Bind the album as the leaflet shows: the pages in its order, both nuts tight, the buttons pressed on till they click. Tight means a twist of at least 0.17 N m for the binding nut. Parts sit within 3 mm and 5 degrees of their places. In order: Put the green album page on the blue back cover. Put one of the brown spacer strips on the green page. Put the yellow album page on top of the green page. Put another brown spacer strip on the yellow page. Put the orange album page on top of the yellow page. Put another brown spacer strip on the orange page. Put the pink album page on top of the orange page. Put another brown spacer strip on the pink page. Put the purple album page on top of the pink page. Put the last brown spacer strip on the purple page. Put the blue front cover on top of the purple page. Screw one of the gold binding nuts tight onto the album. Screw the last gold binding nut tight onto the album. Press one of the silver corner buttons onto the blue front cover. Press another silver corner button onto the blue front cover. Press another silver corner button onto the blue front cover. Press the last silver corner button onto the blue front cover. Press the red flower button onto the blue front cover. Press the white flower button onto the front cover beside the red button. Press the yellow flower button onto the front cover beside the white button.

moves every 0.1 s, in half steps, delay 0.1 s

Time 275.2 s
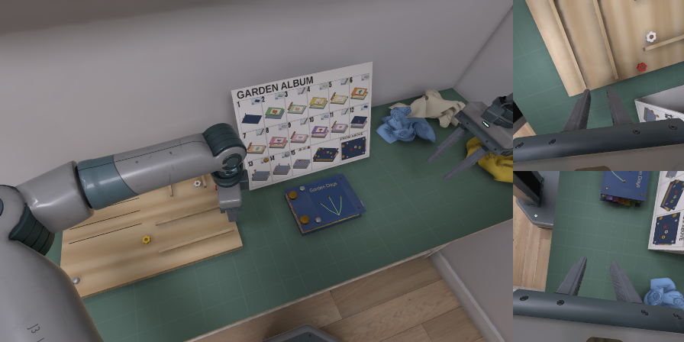C554 R624650360475597492469500595050e695597301 L482666335500600501486499599034e415587290

L346502433
L348502432
L348502432
L348502432500500500500e429502365
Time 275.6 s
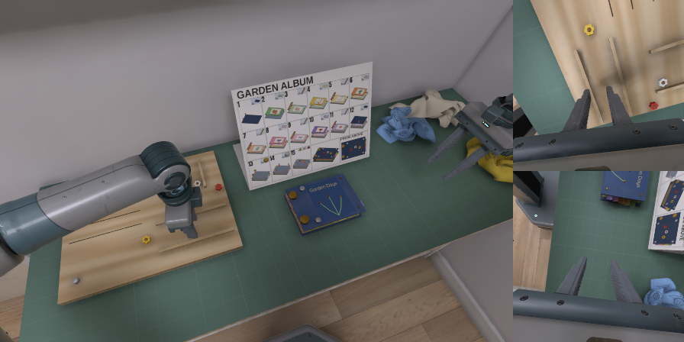C554 R624650360475597492469500595050e695597301 L457667325500600501486499599034e397588269

L346502433
L346500433
L348502432
L348502434
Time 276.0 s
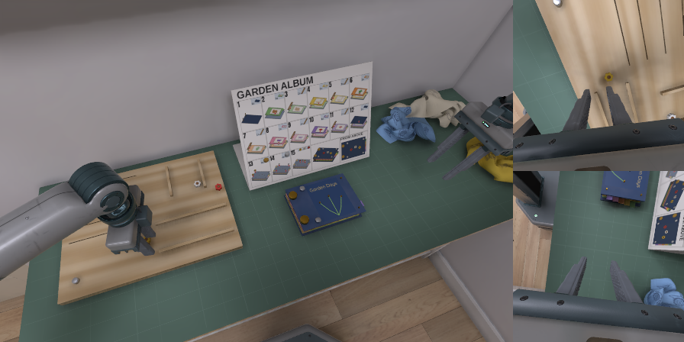C554 R624650360475597492469500595050e695597301 L432667314501600501486499599034e386589246

L348502434
L348502434e482508391
L351502435e489502397
L372506444
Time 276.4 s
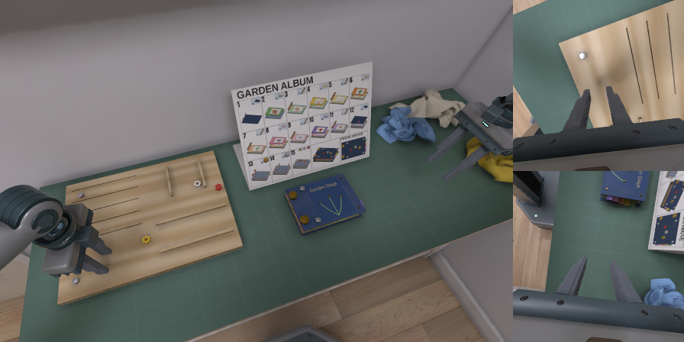C554 R624650360475597492469500595050e695597301 L408668304501600501486500599034e381591225

L402514455
L439512473
hold
L489502494
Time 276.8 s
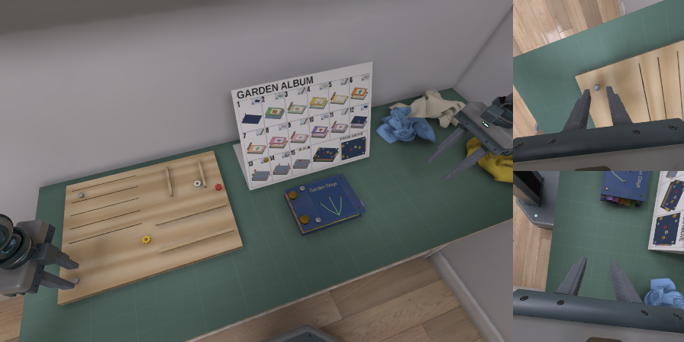C554 R623650360476597492469500595050e695597301 L392670297501600501486500599034e380592213

hold
hold
hold
L504514499500500500496
L506526500
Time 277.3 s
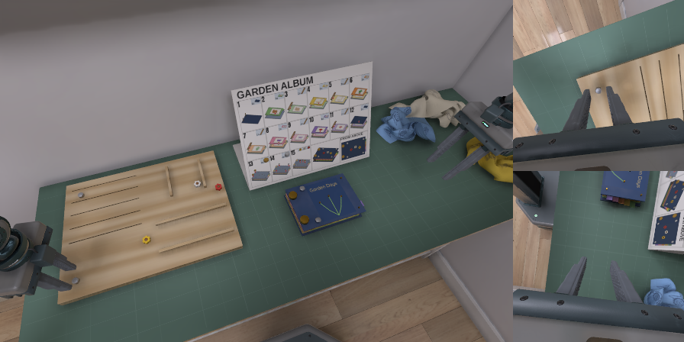C554 R624650360476597492469500595050e695597301 L391670296500600500486500599034e380592212

L506536500
L504534499
L503524497
hold
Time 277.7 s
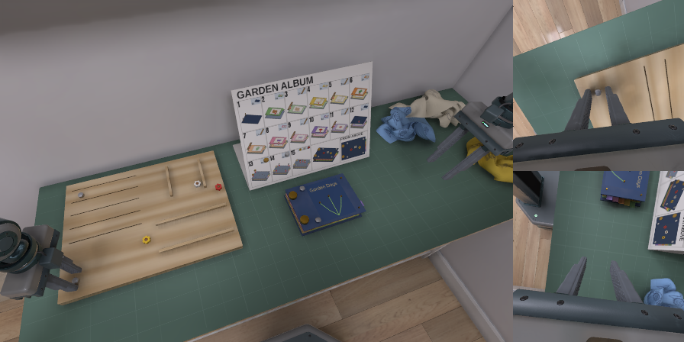C554 R624650360476597492469500595050e695597301 L392675297500600500486500599030e380594213

hold
hold
L499498498500500500470
hold
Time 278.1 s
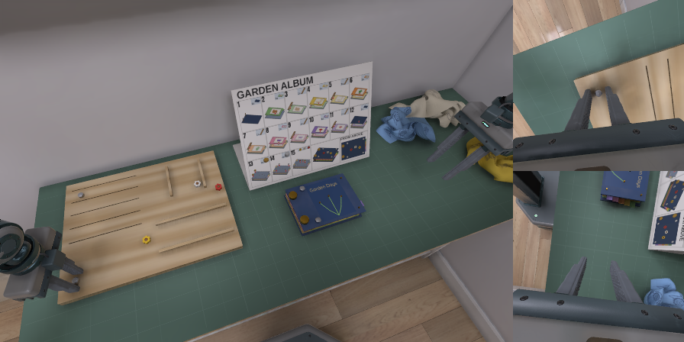C554 R624650360476597492469500595050e695597301 L392677296500600500486500599030e380594213

hold
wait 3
L517478504
L538462509
L582460521
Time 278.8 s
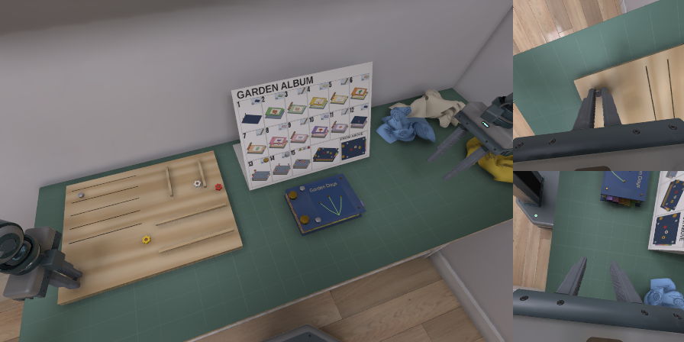C554 R624650360476597492469500595050e695597301 L392676296500600500486500599014e380594213

L621472529e505488567
L650484535e509490591
L660490539e515486606
L664492538
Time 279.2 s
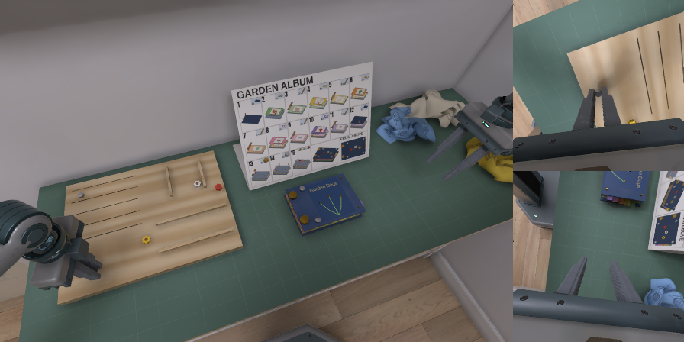C554 R624650360476597492469500595050e695597301 L409671301499600500486500599014e381592221

L664494538
L664492538
L664492538e548492642
L665492540e555490644
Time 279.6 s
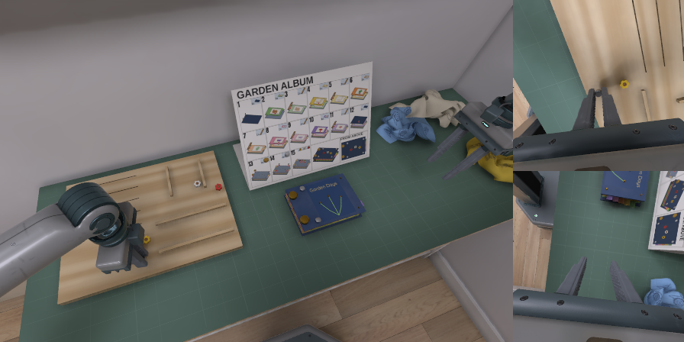C554 R624650360476597492469500595050e695597301 L435670308499600500486500599014e384591241

L664492538e570490649
L662492539e580494647
L662494539e590496643
L662492539
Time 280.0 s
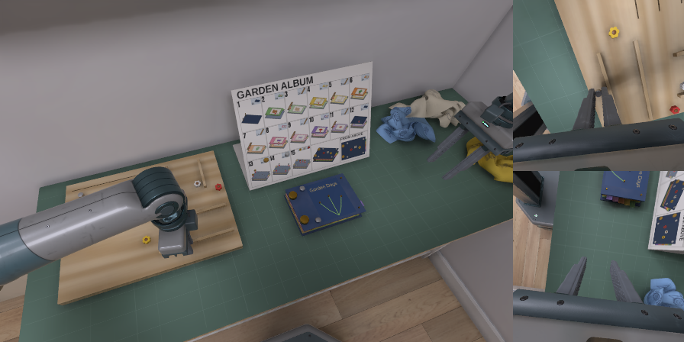C554 R624650360476597492469500595050e695597301 L462669314499600500486500599014e395589265

L664492538
L664492538
L664492538e627498617
L662492539e631498607
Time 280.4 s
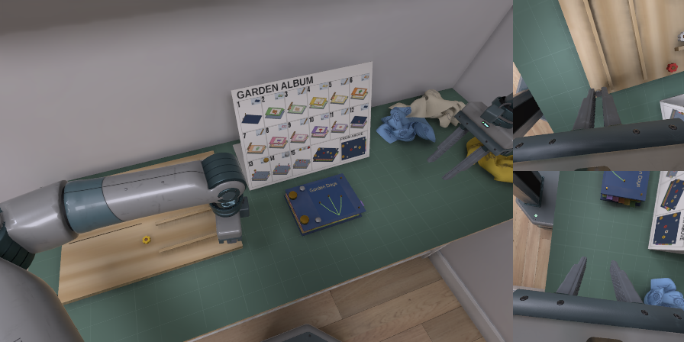C554 R624650360476597492469500595050e695597301 L489668321499600500486500599014e412589287

L662492539e638500598
L662492539e643502587
L662494539e647502577
L662492539
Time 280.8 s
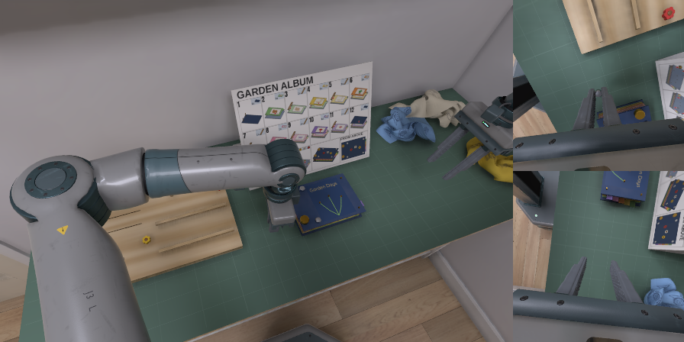C554 R624650360476597492469500595050e695596301 L515667328500600500486500599014e435588304

L662490539
L662490539
L662492539
L662492539e666504526
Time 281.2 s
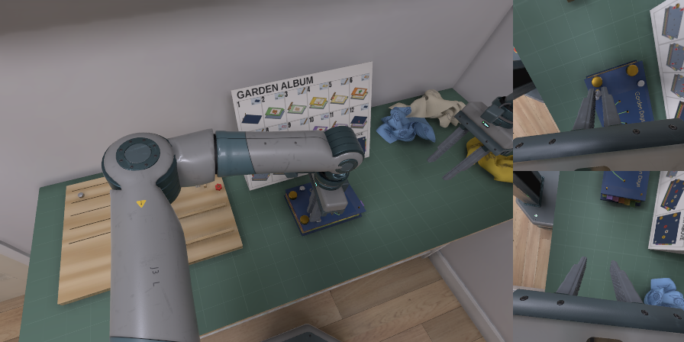C554 R624650360476597492469500595050e695597301 L542666335500600499486501599014e460588315

L655494537e664504516
L626504529e630510506
L588516521e593520501
L546518512e554518500
